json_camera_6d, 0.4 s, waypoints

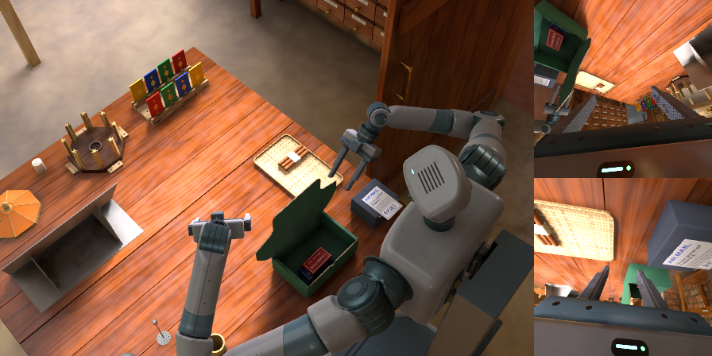R 246 9 2074, -44 82 38, 69 57 -44, 64. L -124 119 1731, 0 -11 99, -100 8 1, 128. Base. Camera 1848, -6 -56 -83
{"right": {"position": [0.246, 0.009, 2.074], "rotation": [0.580, -0.066, 0.812, 0.688, 0.574, -0.444], "gripper": 0.064}, "left": {"position": [-0.124, 0.119, 1.731], "rotation": [0.085, 0.991, 0.106, -0.996, 0.084, 0.013], "gripper": 0.128}, "base": [0.000, 0.000, 0.000]}

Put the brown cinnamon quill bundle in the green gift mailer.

{"right": {"position": [0.144, -0.083, 2.172], "rotation": [0.575, -0.046, 0.817, 0.679, 0.582, -0.446], "gripper": 0.064}, "left": {"position": [-0.124, 0.119, 1.731], "rotation": [0.085, 0.991, 0.107, -0.996, 0.084, 0.014], "gripper": 0.128}, "base": [0.000, 0.000, 0.000]}
